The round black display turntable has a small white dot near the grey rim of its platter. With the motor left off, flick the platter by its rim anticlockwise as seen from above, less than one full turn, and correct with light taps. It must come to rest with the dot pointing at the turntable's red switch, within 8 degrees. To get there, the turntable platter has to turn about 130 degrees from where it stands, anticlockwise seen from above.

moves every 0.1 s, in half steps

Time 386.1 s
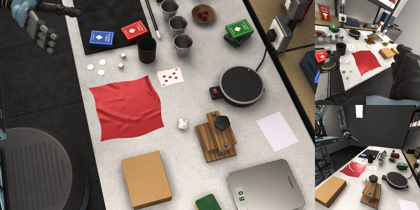C562 R426748449589528465473471408152t500408676i530590678m500590678r470590678e363615452

hold
R518500499502500501500
R547500499506500502500
R578500499510500503500
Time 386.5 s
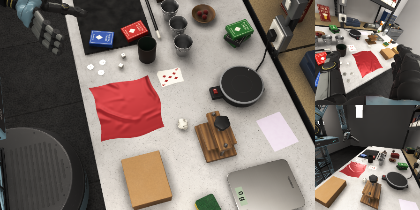C562 R432748449589529465473473408152t500408676i530590678m500590678r470590678e365614451

R598500500513500503500
R609502499513500503500
R614504499514500501500
R614504499516498503500
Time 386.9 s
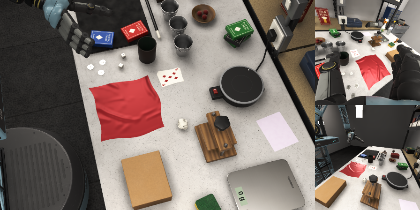C562 R451749449588533467472480406152t500408676i530590678m500590678r470590678e376613447

R611506500516498503500
R612508498515498504500
R612512498515498504500
R612512501515498504500
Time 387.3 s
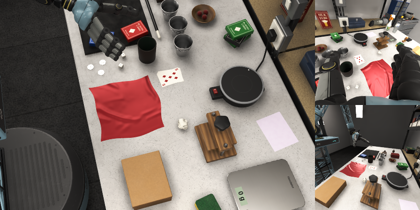C562 R477751448587540471473490404152t500408676i530590678m500590678r470590678e386614444

R611512500516500503500
R611516500516500503500
R612518498515498504500
R611520500515498504500
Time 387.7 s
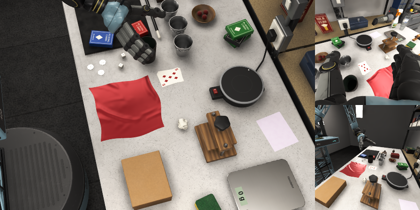C562 R499755448586544475473499404152t500408676i530590678m500590678r470590678e397617443

R611520500515498504500
R611522500515498504500
R609524499515498504500
R608526500516500503500
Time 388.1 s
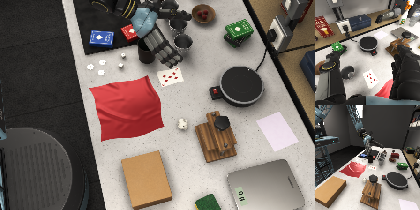C562 R521760448585549480472508404152t500408676i530590678m500590678r470590678e410623442

R608526503514500501500
R610530501513498503500
R608532500515498504500
R607532499515498504500
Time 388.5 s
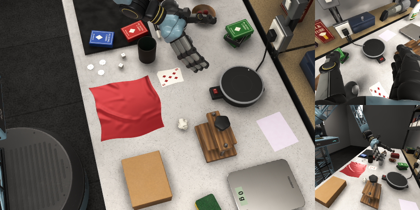C562 R540765448584552483472515405152t500408676i530590678m500590678r470590678e423631442

R605532500516498503500
R598532500513498503500
R585530500512500502500
R566522502509500502500
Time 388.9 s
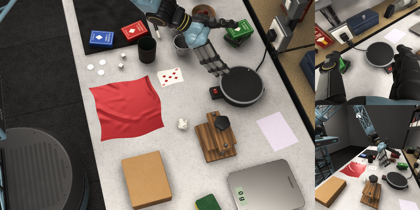C562 R560772448583555488471523407152t500408676i530590678m500590678r470590678e436641439

R543514504507498501500
R524506502
R510504500
hold
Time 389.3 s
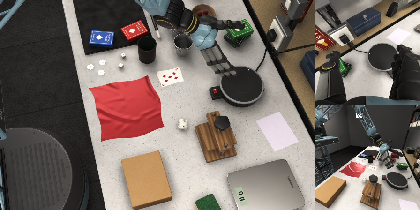C562 R566774448582556490472525408152t500408676i530590678m500590678r470590678e440644438

hold
hold
hold
R502506507
R508534540
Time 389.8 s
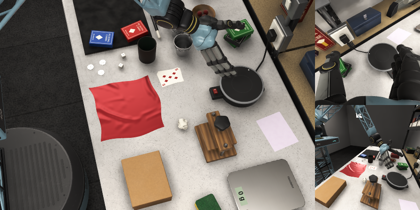C562 R566774448583556490472525408152t500408676i530590678m500590678r470590678e440645438

R515564574502502501500
R525574574
R528560548500500500500
R520540516
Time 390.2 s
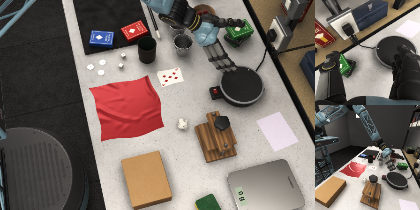C562 R571787460582556489471526408152t500408676i530590678m500590678r470590678e443659448

R501528496
R480514442e519484461
R474514389e530464424
R517512355e552478398
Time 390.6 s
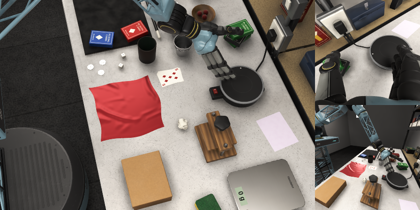C562 R569790450582556488471523407152t500408676i530590678m500590678r470589679e446657443

R573508359e566504394
R626492404r500503499e559532427
R645472458r500506498e543550473
R604446499e513528503
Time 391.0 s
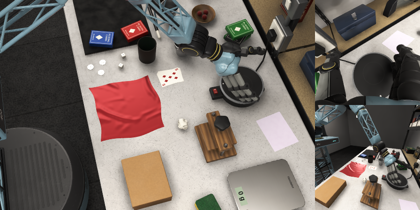C562 R590788431582557489471525408152t500408676i530590678m500590678r470590678e456663431

R538432510r500501500e487486510
R473438499r500499500
R437456485r500499500
R418476487
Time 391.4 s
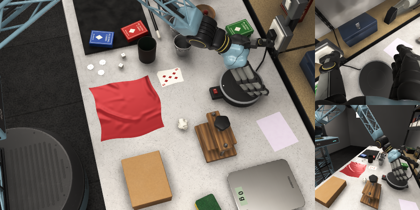C562 R591778431582556490471526408152t500407676i530590678m500590678r470591678e452655430

R416486496
R441496503
R475500503
hold
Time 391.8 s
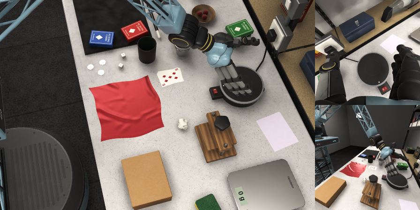C562 R577775431582556490471526408152t500407676i530590678m500590678r470591678e448647427

hold
R476476501
R451452504
R431428509
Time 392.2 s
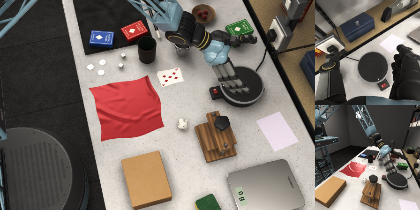C562 R573771431582556490471526408152t500407676i530590678m500590678r470591678e444642427

R428428509
R442442507
R459458503
R479480501
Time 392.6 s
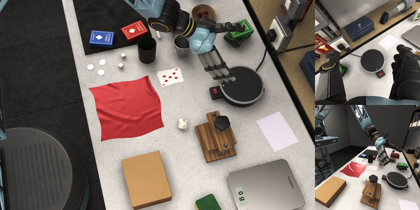C562 R561758433582556490471526408152t500407676i530590678m500590678r470591678e432630427

hold
hold
hold
hold
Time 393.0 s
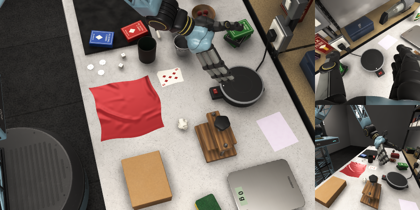C562 R560758433582556490471526408152t500407676i530590678m500590678r470591678e431629427

hold
hold
hold
hold
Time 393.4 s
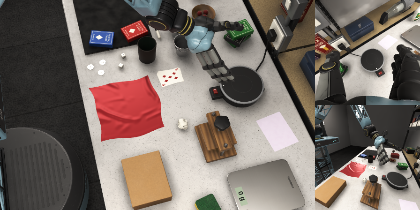C562 R560758433582556490471526408152t500407676i530590678m500590678r470591678e431629427

hold
hold
hold
hold
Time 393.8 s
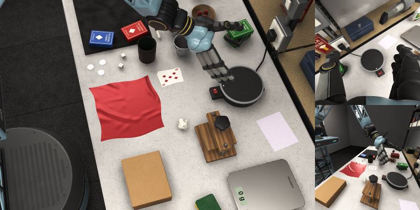C562 R560758433582556490471526408152t500407676i530590678m500590678r470591678e431629427

done
